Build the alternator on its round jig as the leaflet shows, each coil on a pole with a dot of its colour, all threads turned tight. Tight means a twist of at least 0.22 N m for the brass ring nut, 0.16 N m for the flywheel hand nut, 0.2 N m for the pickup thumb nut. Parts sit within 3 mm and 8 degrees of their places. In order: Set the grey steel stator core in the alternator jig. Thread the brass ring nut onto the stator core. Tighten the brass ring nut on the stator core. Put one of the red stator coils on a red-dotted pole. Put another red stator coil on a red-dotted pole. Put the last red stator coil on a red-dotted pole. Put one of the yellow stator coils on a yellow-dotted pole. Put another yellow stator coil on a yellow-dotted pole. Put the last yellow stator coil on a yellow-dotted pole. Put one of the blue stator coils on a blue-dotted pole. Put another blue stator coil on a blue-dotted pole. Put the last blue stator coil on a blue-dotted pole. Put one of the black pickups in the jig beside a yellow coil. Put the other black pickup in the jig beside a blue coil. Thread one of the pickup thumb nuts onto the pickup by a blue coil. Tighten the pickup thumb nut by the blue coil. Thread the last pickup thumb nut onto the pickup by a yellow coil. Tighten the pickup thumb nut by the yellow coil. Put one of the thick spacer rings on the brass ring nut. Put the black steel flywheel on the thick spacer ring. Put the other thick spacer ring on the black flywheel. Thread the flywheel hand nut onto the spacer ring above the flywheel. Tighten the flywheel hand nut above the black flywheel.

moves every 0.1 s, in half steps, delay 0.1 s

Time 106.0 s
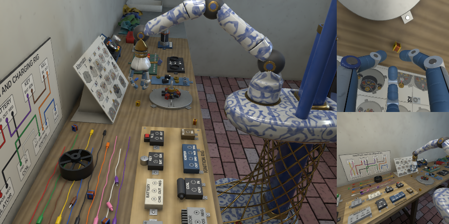C531 R476656574499600499475498403026t500479647i518511647m482510647e554560572

R475522488502494500500
R492508499
hold
hold
R510516503t500497500i502501500m498502500
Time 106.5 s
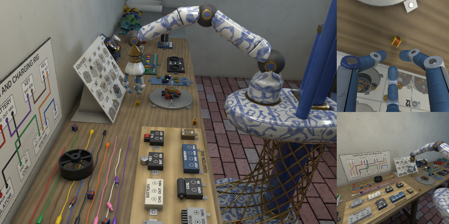C531 R472660572500600500478500402026t500479647i518511647m482510647e548567570

R519536509t500496500i503502500m496502500
R521548511
R517550509498498500500t500498500m498501500
R510546505
R504536502
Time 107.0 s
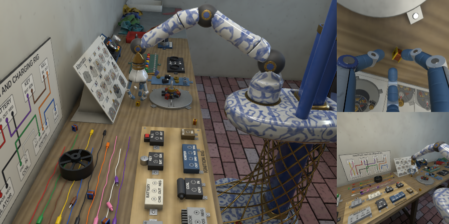C531 R476671574500600499479499402033t500475647i521512647m479512647e548568572

R500518500
hold
R500500500
R500500500
Rt500508501i495497501m505497501
Rt500507502
Rt500508501i494496500m506497500
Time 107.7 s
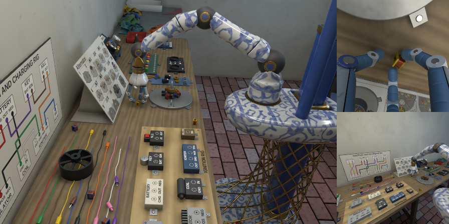C531 R476674574500600499479499402032t500477647i521512647m479512647e547571572

Rt500511498i495497499m505497499
Rt500513496m504498499
Ri494497499m506497499
Ri492497498m509496498
Ri490497497m510497497
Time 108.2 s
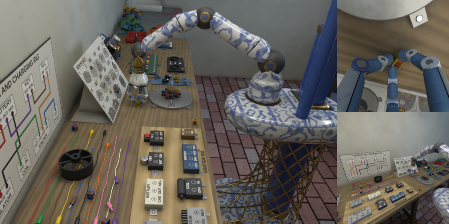C531 R476674574500600499479499402012t500493645i516508647m484508647e547571572

Rt500501500i488497496m511497496
Rt500502500i487498495m512499495
Rt500504499i487499494m512500495
hold
hold
